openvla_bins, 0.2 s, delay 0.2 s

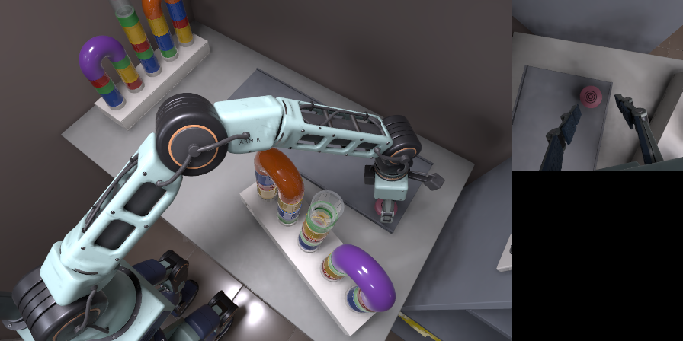R 329 80 754, 31 47 83, -19 88 -43, 73. Base. Camera 827, -5 -43 -90

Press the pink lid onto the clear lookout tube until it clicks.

130 128 132 128 129 129 135 128 128 128
